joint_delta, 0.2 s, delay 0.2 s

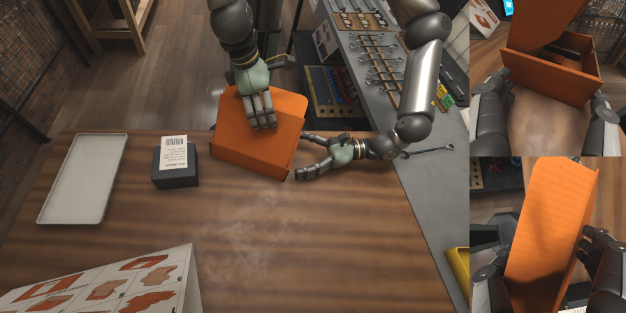R joints 91 33 -88 109 -71 5 169, 495 -18 183, 3 37 -93, 100 -3 2, 96, tips 0 -57 145, 23 60 146, 0 57 146, -23 55 146. L joints 50 40 -69 63 -54 49 106, 551 105 39, -6 -96 -28, -100 6 2, 123, tips 0 76 144, 23 -66 149, 0 -65 150, -23 -64 149. Torso joints 789. Base. Camera 904 -104 612, -52 2 -86, 0 100 2

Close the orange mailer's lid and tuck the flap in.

R499494498491499509491484t500501500i500486502m500493501r500498500 L494501509505507491506479t500488504i500500499m500500499r500499499 B500500500
